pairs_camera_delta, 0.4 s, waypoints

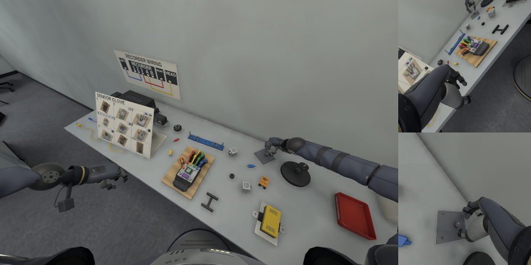R 403 109 767, 0 67 74, 11 -74 67, 32, tips 15 23 125, 24 70 125, 6 71 126, -10 40 66, -21 39 60. L -330 210 546, 0 67 74, -77 48 -43, 14, tips 15 -27 124, 16 -67 126, 6 -44 74, -10 -40 66, -21 -39 59. Base. Head 0 48. Camera 689, 0 -67 -74

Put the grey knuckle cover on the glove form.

R: position x=+1 y=+17 z=+19 rotation rx=+0.0 ry=+0.1 rz=+0.0 grip=+1 thumb thumb_x=+0 thumb_y=+0 thumb_z=+0 index index_x=+0 index_y=+0 index_z=+0 middle middle_x=+0 middle_y=+0 middle_z=+0 little little_x=+0 little_y=+0 little_z=+0 | L: position x=+0 y=+0 z=+0 grip=-1 thumb thumb_x=+0 thumb_y=+0 thumb_z=+0 index index_x=+0 index_y=+1 index_z=+0 middle middle_x=+0 middle_y=+0 middle_z=+0 ring ring_x=+0 ring_y=+0 ring_z=+0 little little_x=-1 little_y=+0 little_z=-1 | base forward=+0 left=+0 turn_left=+0.0
